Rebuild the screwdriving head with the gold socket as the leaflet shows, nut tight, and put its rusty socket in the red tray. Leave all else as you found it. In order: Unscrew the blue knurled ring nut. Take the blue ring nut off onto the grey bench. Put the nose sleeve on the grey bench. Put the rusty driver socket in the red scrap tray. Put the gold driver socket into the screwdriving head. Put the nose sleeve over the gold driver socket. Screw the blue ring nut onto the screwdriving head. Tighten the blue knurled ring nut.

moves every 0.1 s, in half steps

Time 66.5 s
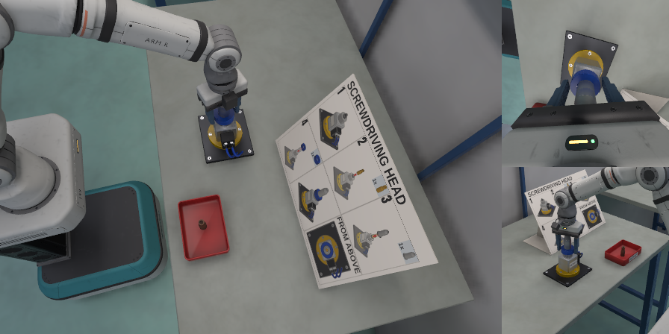C566 R491674364500600500579500561063e412573338

R500500500501376502500
R500498500501376502500
R500500500501384502477
R500498500500426500500
R500500500500472500500
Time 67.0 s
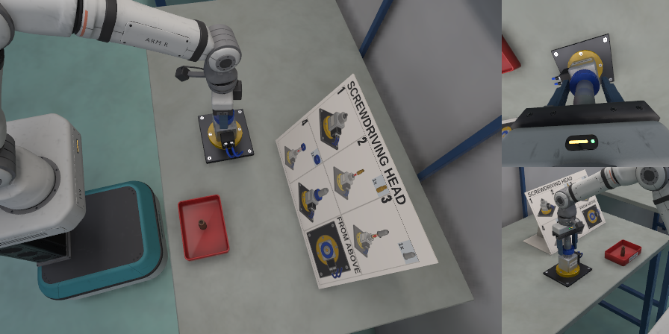C566 R492674364500600500493500600057e412573338

hold
hold
hold
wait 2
R500500503500550500500
R500500503502600499500
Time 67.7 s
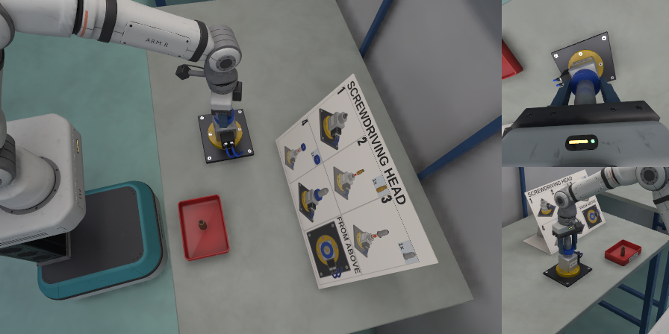C566 R492674364500600500513500599053e412573338

R500500503500624497500
R500500503499626498500
R500500503499626498500
R500500503499626498500
R500500503499628498500
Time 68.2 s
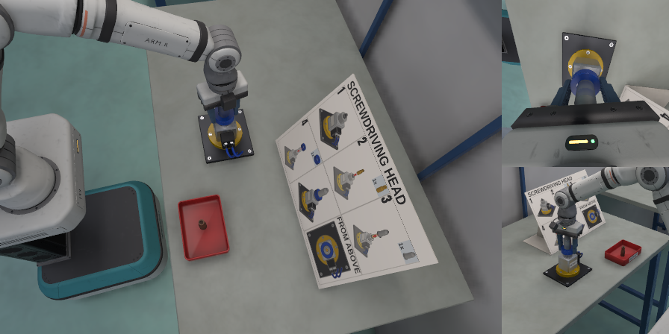C566 R492674364500600500595500532053e412573338

R500500503499628498500
R498500501500626497500
R498500501500626497500
R498500501500628497500
R498500501499628498500
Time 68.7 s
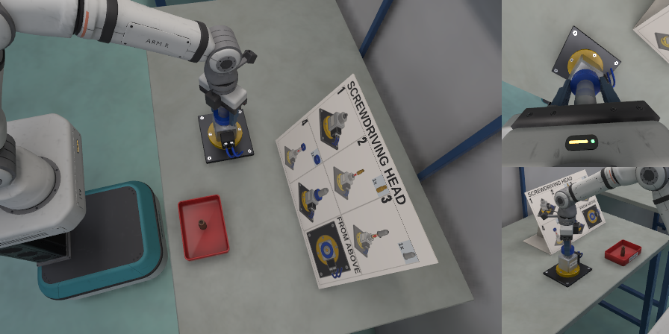C566 R492674364500600500578500437053e412573338

R498500501499626498500
R498500501499626498500
R498500501498628497500
R498500501498628497500
R498500501497628500500
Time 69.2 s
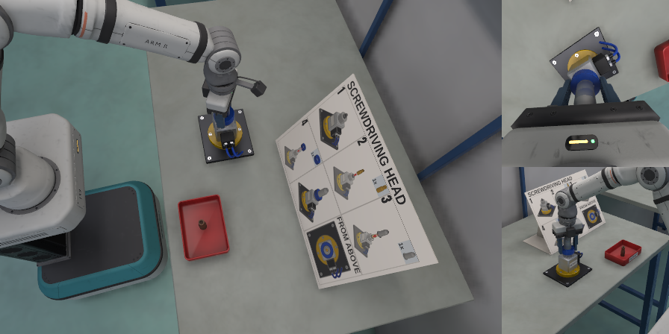C566 R492675364500600501466501406053e412573338

R497500502497626500500
R498500504497626500500
R498500504498626501500
R498500504500628500500
R498500504500628500500
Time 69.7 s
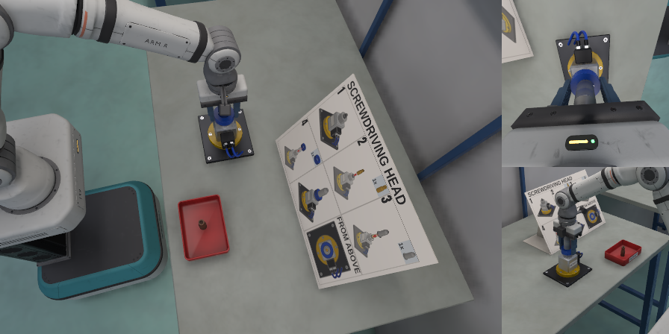C566 R492675364500600500402500479053e412573338

R498500504500628500500
R500500503500626500500
R500500503499626498500
R500500503499618498510
R500500503499578498500
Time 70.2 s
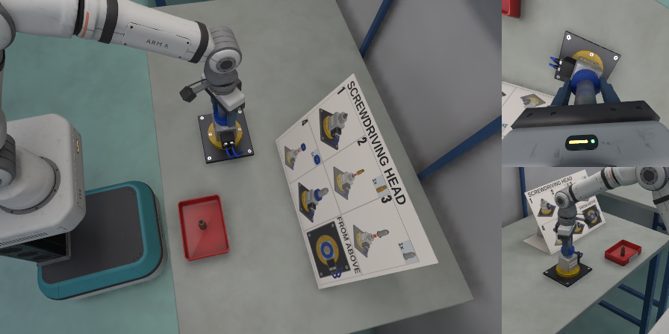C566 R492675364499600500443499582053e412573338

R500500503499532498500
hold
R500498500500494500500
R500498500500452500500
R500500500500406500500
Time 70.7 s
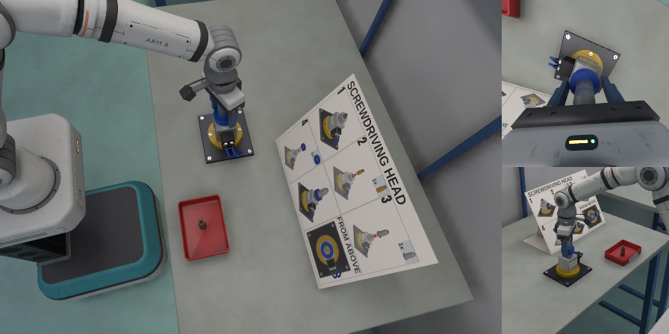C566 R492675364500600500430500572063e412573338

R499500498501380502500
R499500498501376502500
R500500500501376502500
R500500500501376502500
R500498500501374502500
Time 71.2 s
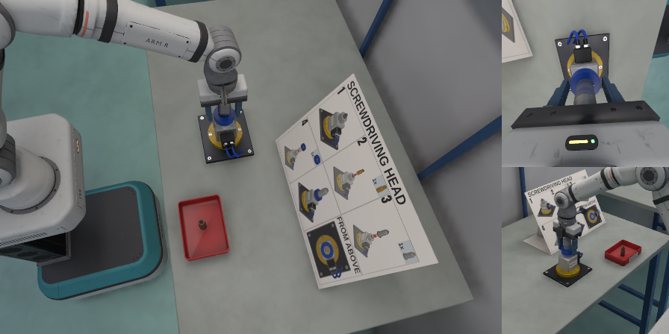C566 R492675364500600500405500469063e412573338

R500498500501374502500
R500500500500376500500
R500500500500376500500
R500500500501376502500
R500498500501376502500
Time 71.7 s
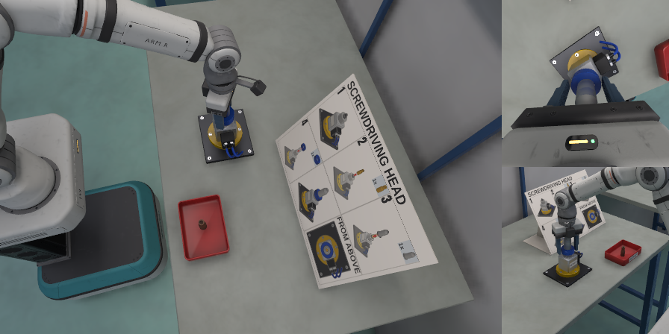C566 R492675364500600500476500403063e412573338

R500500500501376502500
R499500498500376500500
R500500500500376500500
R500500500500376500500
R500500500500376503500
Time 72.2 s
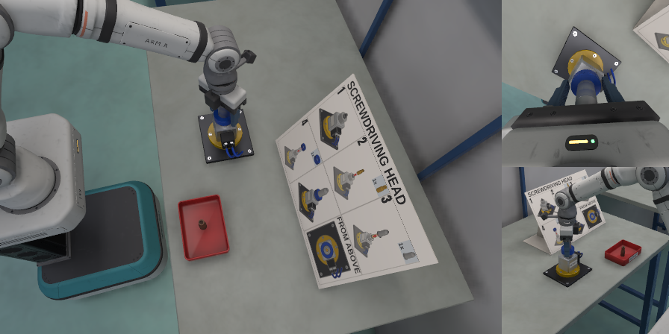C566 R492675364500600500577500436063e412573338

R500500500500374503500
R500498500501374502500
R498498501500376500500
R499500498500376500500
R500500500501376502500
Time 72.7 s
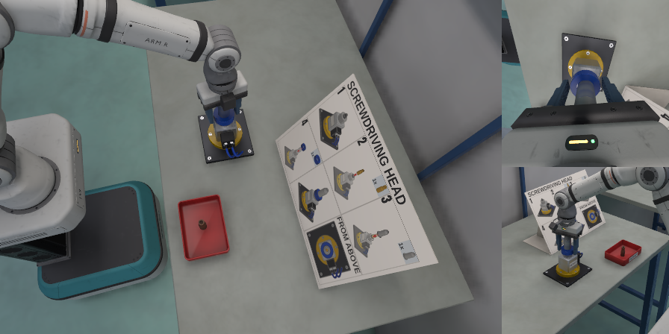C566 R492675364500600500585500552063e412573338

R500500500501376502500
R500500500501376502500
R500500500500376500500
R500500500500384500477
R497498500500424500500
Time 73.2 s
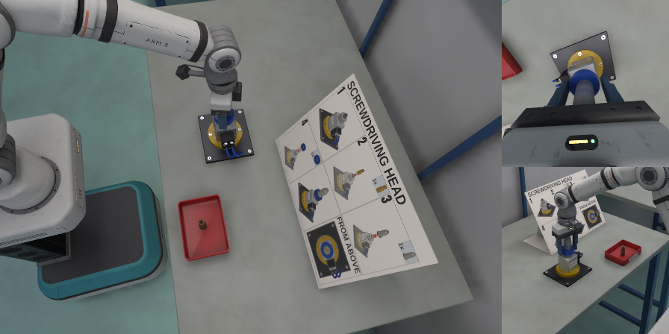C566 R492675364500600500496500600057e412573338

hold
hold
hold
hold
R501498502500550500500
R501498502500600500500
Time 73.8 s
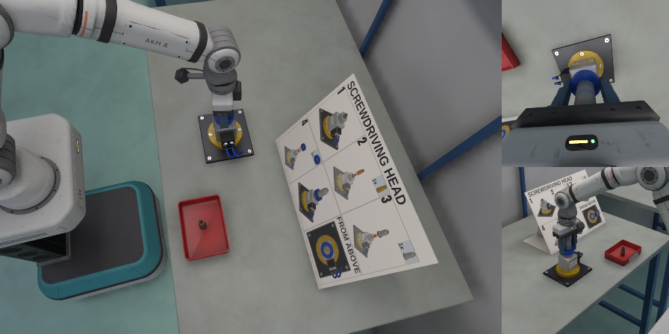C566 R491675364500600500493500600052e412573338

R501498502502624499500
R501498502499626498500
R501498502499626498500
R501498502499626498500
R500498500499626498500
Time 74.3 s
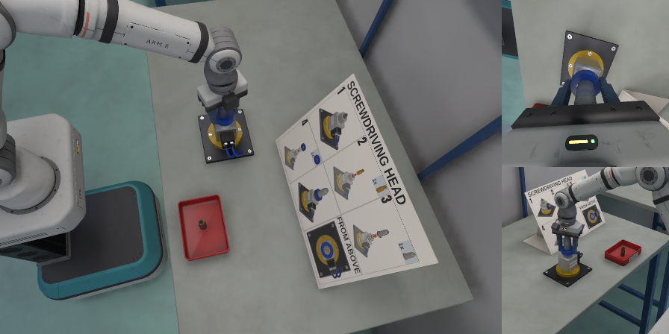C566 R492675364499600500591500542052e413573338

R500498500498626497500
R500498500498624497500
R498498501499624498500
R498498501499624498500
R498498501498624497500
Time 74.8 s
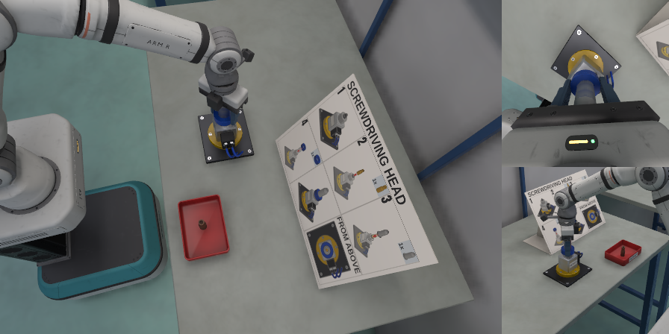C566 R492675364499600501577501436052e413573338

R498498501498626497500
R498498501496626498500
R497498502496624498500
R497498502496624498500
R497498502496624498500
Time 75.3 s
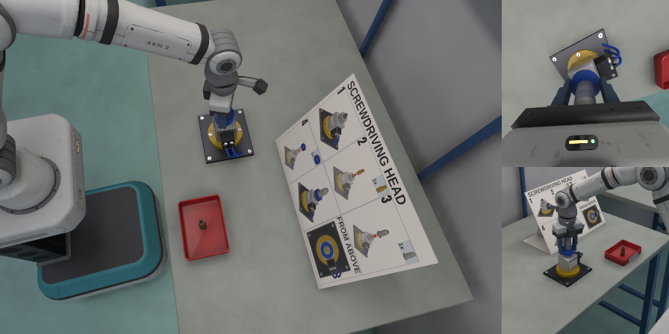C566 R492675364500600501476501403052e413573338

R497498502497624500500
R497498502497624500500
R498498504497626500500
R498498504497626500500
R498498504498624501500
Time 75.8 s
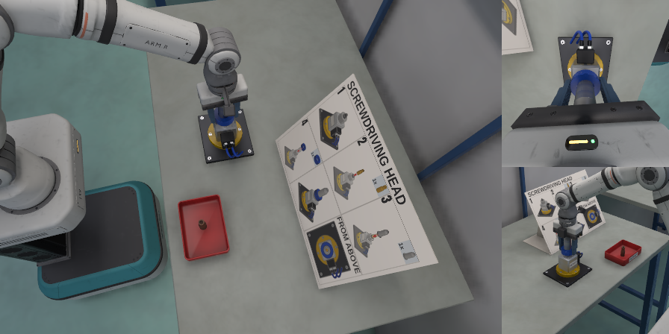C566 R492675363501600500405501469052e412573338

R498498504500624500500
R498498504500624500500
R499498506499624498500
R501498504499616498511
R501498504499576498500
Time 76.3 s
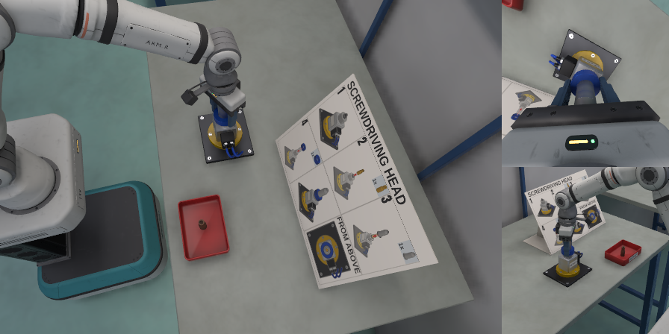C566 R491675364500600500438500578052e413573338

R501498504499530498500
hold
R499500498500492500500
R499500498500456500500
R500500500500418500500
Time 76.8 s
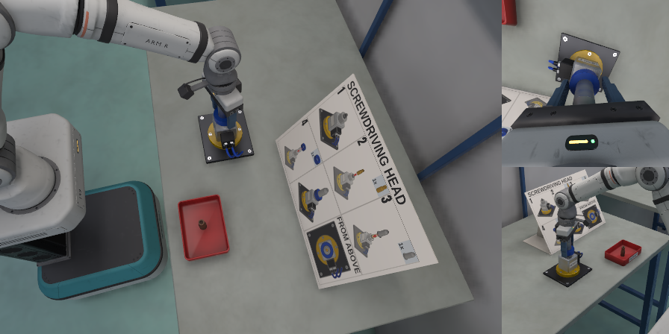C566 R491675364500600500439500579063e412573338

R500500500501396502500
R500500500501392502500
R500500500500392500500
R500498500500392500500
R500498500501392502500
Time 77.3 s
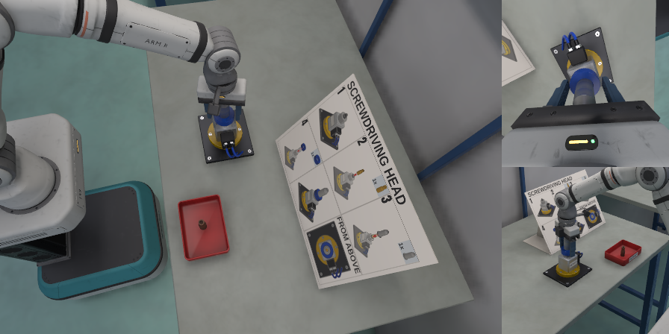C566 R491675364500600500400500495063e412573338

R500500500501392502500
R499500498500392500500
R500500500500392500500
R500500500500392503500
R500500500500400503477
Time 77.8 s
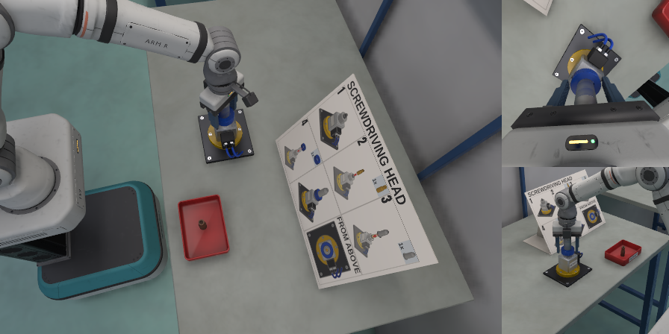C566 R492675364500600500448500415063e413573338

R500498500500436500500
hold
R500500500500496500500
hold
hold
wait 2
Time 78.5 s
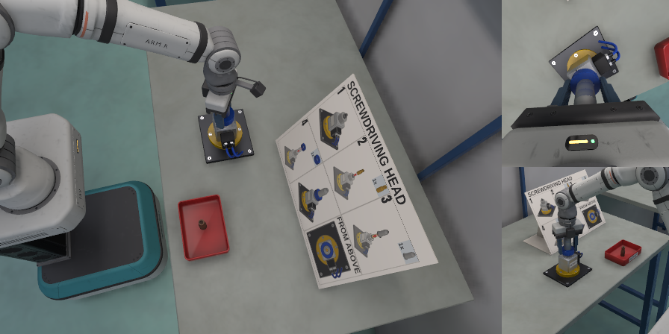C566 R491675364500600500474500403053e412573338

R501500502500544500500
R501500502500586500500
R501500502499606498500
R501500502499608498500
R501500502499608498500
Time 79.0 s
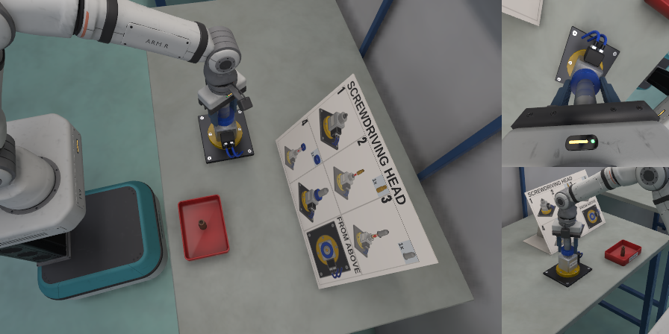C566 R492675364500600500426500433053e413573338

R500500500499608498500
R500500500499608498500
R498500501499604498500
R498500501499586498500
R498500501499568498500
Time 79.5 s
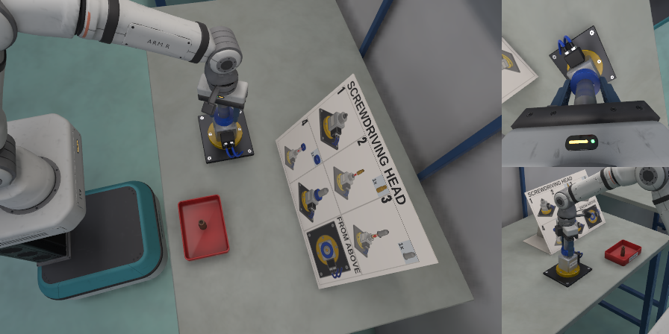C566 R492675364499600500404499527053e413573338

R498500501499558498500
R498500501499556498500
R498500501499556498500
R497500500499558498500
R497500500499558498500
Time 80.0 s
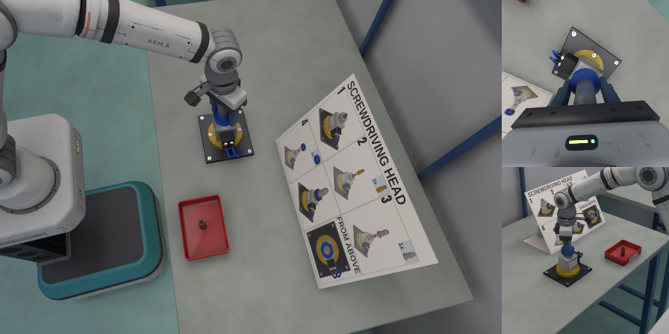C566 R492675364500600500428500570053e413573338

R497500500500554500500
R498500501500536500500
R497498502500520500500
hold
hold
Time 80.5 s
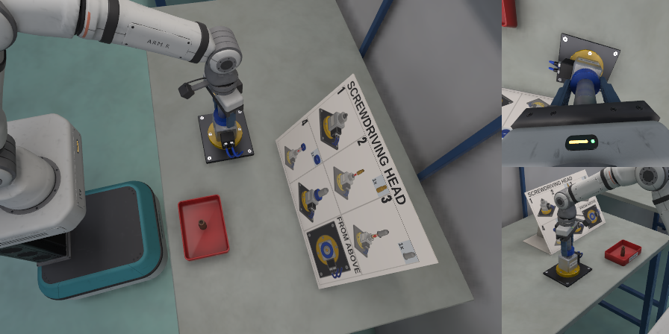C566 R492675364500600500447500585053e413573338

R498498501500500500500
hold
hold
hold
R500500500
hold
hold
hold
R500500500500500500519
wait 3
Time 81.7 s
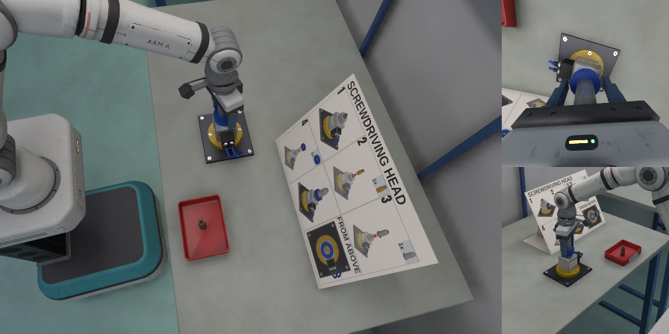C566 R492675364500600500447500585071e413573338

hold
hold
hold
R498482501500504500500
R497456500
R497430500
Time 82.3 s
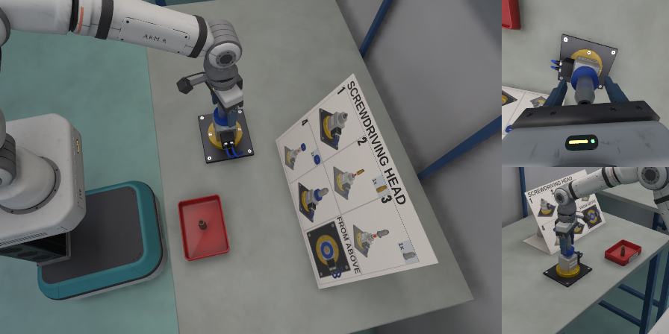C566 R492669364500600500448500585072e411572338

R497416500500502500508
R498414501502498496500
R494416499503490490500
R483424493505478479500
R467434489506464468500
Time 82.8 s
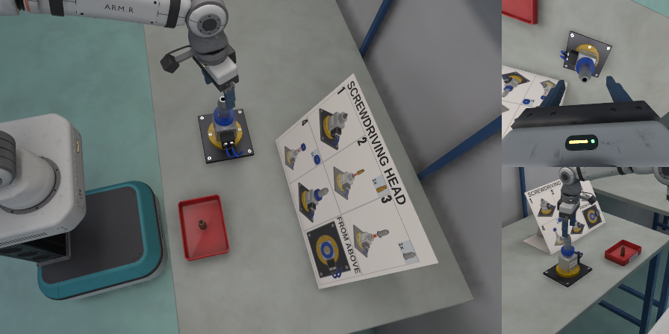C566 R490650364507600502442502581080e400566334

R451442484504454465500
R441448481501452467500
R444456481496458478500
R451462484495468489500
R469476491495480496500
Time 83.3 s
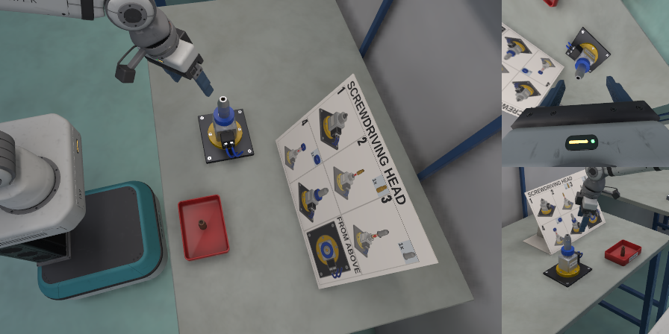C566 R476636359529595509418520553080e373558326

R485490496
hold
hold
hold
hold
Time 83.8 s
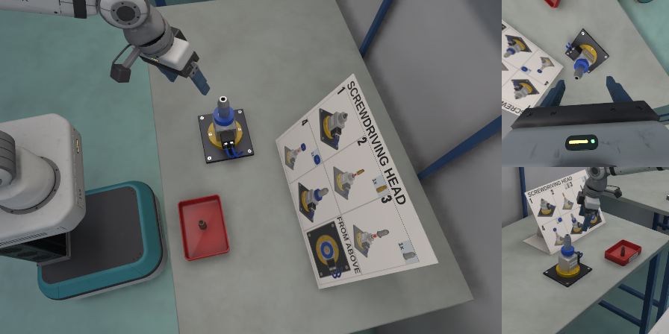C566 R475636359529595509417520552080e371558325

hold
hold
hold
hold
hold
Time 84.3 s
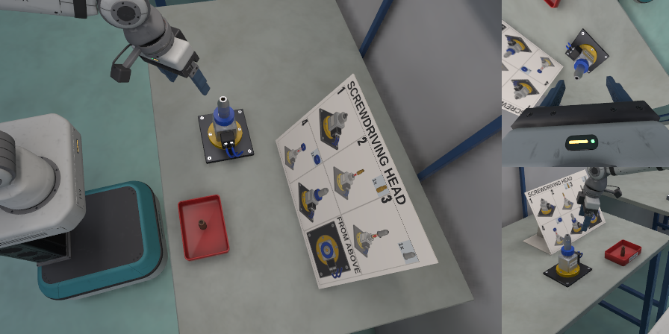C566 R475636359529595509417520552080e371558325

done
